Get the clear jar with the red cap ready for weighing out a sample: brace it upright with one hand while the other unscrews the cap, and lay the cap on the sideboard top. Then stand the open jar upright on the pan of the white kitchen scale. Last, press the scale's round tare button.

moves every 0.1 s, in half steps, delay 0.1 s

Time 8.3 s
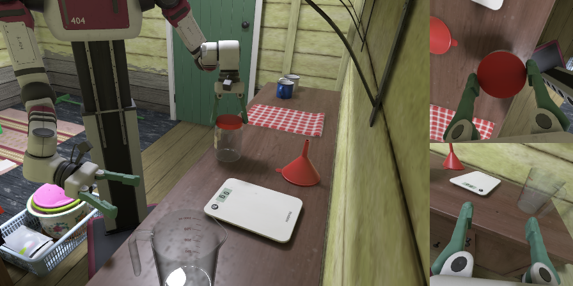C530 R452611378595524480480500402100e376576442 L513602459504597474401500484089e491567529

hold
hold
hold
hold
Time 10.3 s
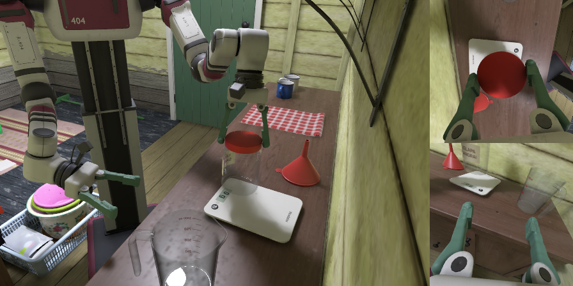C530 R452611378595524480480500402100e376576442 L514585390494596474402499520088e490556455

L411518436502550500500
L405524446502554500500
L402530457501556498500
L400532466500558500500
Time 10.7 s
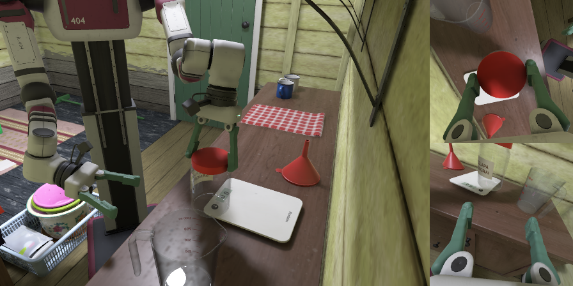C530 R452611378595524480480500402100e376576442 L496590379486597479415499552088e481551446

L400532476498558500500
L406534485498554500500
L428534492498542500500
L454528496499526502500
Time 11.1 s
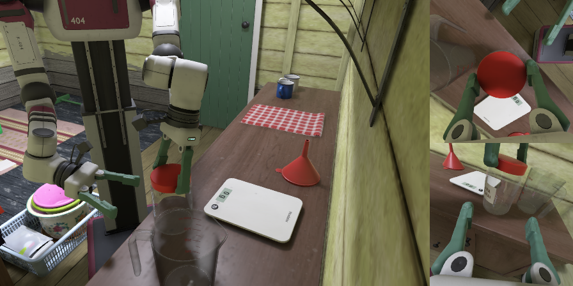C530 R452611378595524480480500402100e376576442 L475597374479597486444499583088e469548440

L479522499499512502500
L496516501500504500512
L502508501500500500500
hold
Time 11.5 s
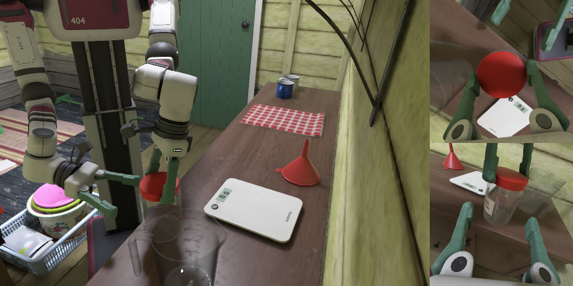C530 R452611378595524480480500402100e376576442 L471602374477597488452500587088e466547439

L500502500
hold
hold
hold
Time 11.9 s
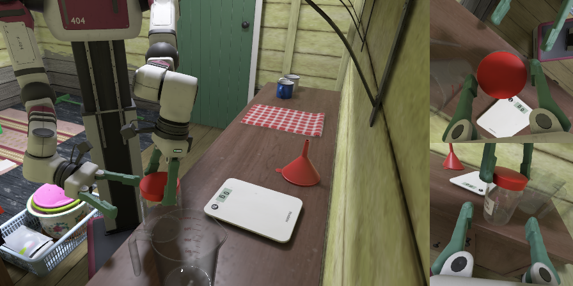C530 R452611378595524480480500402100e376576442 L471602374477597488451500587100e466547439

hold
R504500501 L500500502501512498500
R512500499 L500500502503528493500
R523502495 L502498500503548487500
R531504493 L502498501504568481500
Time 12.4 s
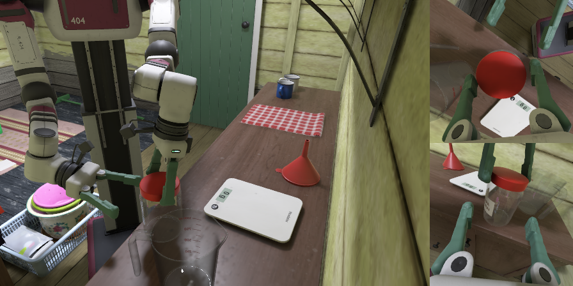C530 R454611378595524480480500402100e377576442 L471602374478597491460500592100e466545438

R539504493 L502496501502580475500
R543504492 L502496501498586476500
R543504492 L502496501497588480500
R543504492 L502498500494590485500
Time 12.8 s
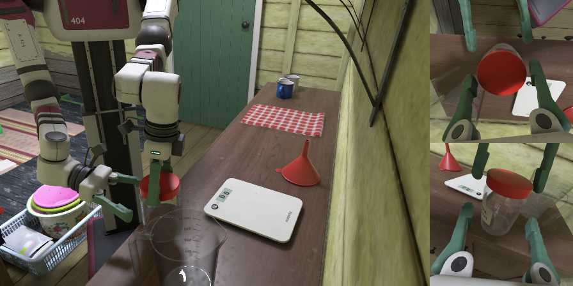C530 R462612376595524481480500402100e383573437 L472601374493600501517500599100e462536432

R539502493 L502500500496592491500
R532502495 L500502502499592496500
R523502495 L500500500500588500500
R518502496 L500500500500578502500
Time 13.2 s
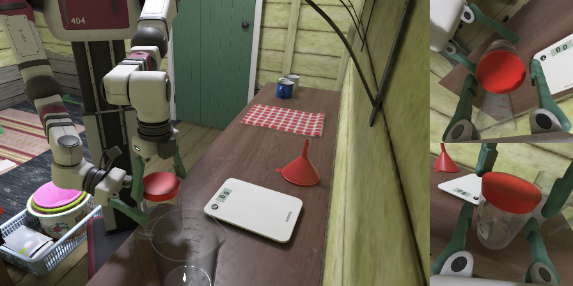C530 R470613375595524480480500402100e388568431 L472601374501600500576499565100e459538433

R512500497 L500498500500558500500
R508500498500500500473 L500498500500538500469
R506500499 L499500502500518500500
hold
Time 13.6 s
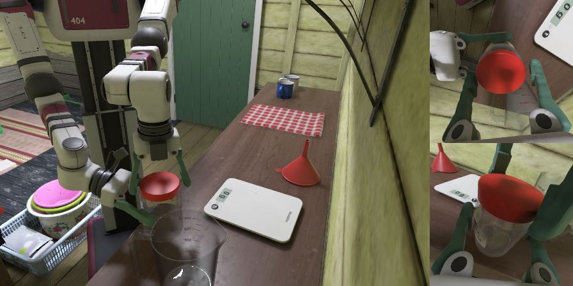C530 R474613374595524480480500402100e391565427 L472601374500600500597500524100e460537433

L500500500500500500500
hold
hold
hold
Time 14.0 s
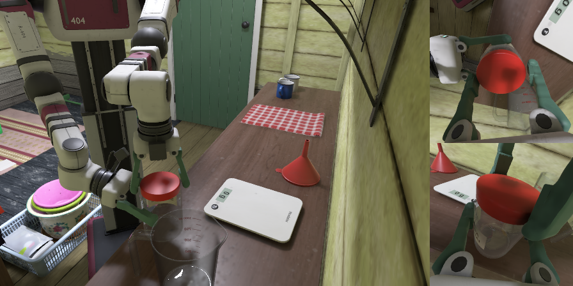C530 R474613374595524480480500402092e391565426 L472601374500600500598500522090e460538433

hold
hold
hold
hold
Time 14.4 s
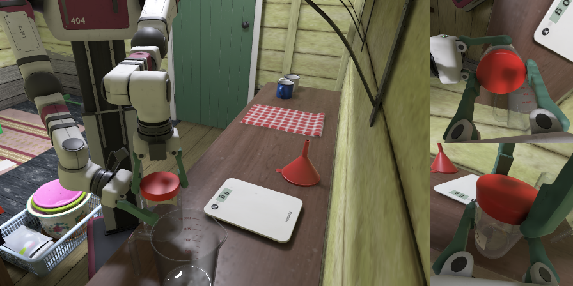C530 R474613374595524480480500402089e391565426 L472601374500600500598500522087e460538433

hold
L500500500500486500500
L500500500500466500500
L501500498500434500500
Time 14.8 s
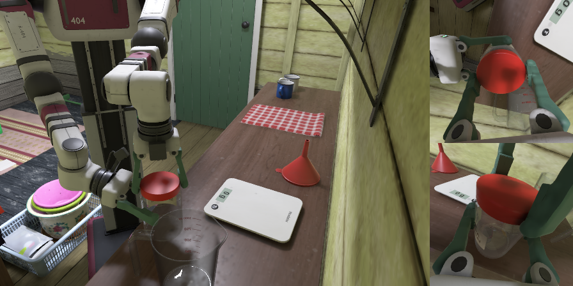C530 R474613374595524482482500402088e391564426 L472601374500600500597500524087e460538433

L503500497498406499500
L502500500498394499500
L502500500500392498500
L500500500500394500500
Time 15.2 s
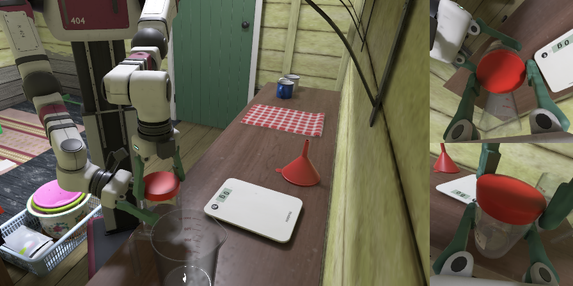C530 R474613374595524481481500402088e391565426 L472601374500600500560500580087e460537433

L500498500500396500500
L500498498500396500500
L500498498500398500500
L500498500500398500500
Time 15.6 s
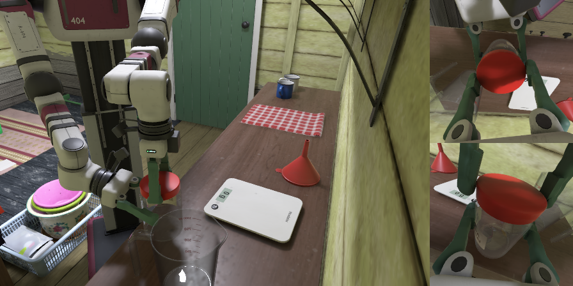C530 R474613374595524481480500402088e391565426 L472601374500600500495500600087e460538433

L500498500500398500500
L500498500500396500500
L500498500500396500500
L500498500500398500500
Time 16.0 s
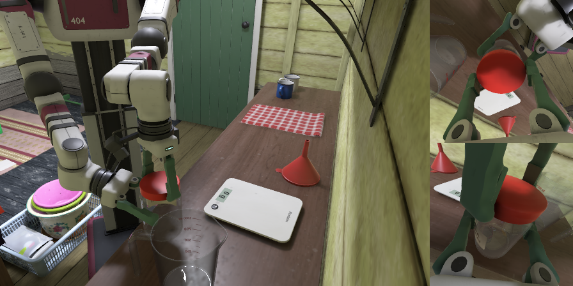C530 R474613374595524481480500402088e391565426 L472601374500600500426500568087e460538433

L500498500500398500500
L501498498500398498500
L501498498500398498500
L502498500498396500500
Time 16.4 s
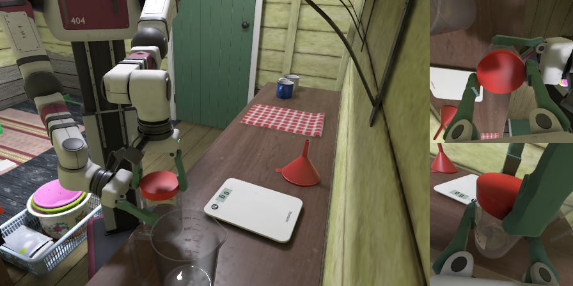C530 R474613374595524481480500402088e391565426 L472601374500600501400500497087e460537433

L502498500498396500500
L502498500500398498500
L501498498500398498500
L500498498500396500500
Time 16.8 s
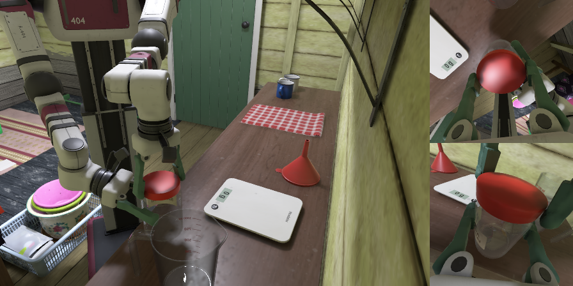C530 R474613374595524481480500402088e391565426 L472601374500600500431500428087e460538433

L502498500500396500500
L502498500500398498500
L502498500500398498500
L502498500500396500500
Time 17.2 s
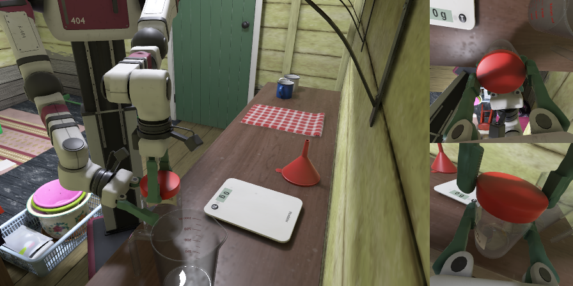C530 R474613374595524481480500402088e391565426 L472600374500600500502500400087e460538433

L502498500500398500500
L500500500500404498500
L500498500500412498500
L500494500500438500500
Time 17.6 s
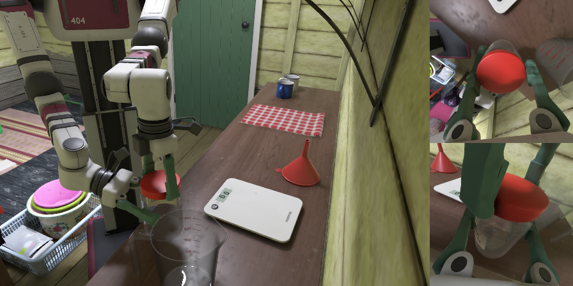C530 R474613374595524480480500402088e391565426 L472600374500600500570500429087e460538433

L500490500500466500500
L500492500500486500500
hold
hold
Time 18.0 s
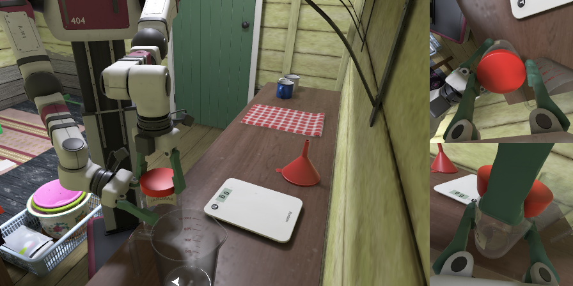C530 R474613374595524480480500402088e391565427 L472598374501600500589500454087e460538434

L504486501
L515468501498498500500
L549456509494494499500
L583454520491490498500
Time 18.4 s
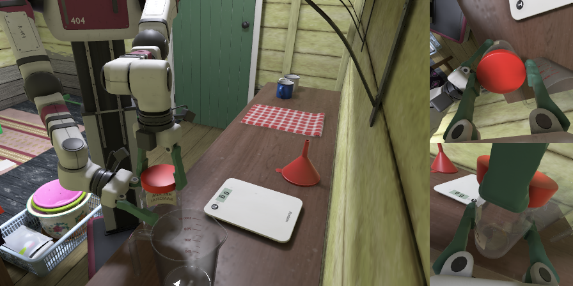C530 R474613374595524480480500402088e391565427 L473595374501600499589499455087e460539434

L601460538489488498500
L605470554489490498500
L594502569489496498500
L579538576490500500500
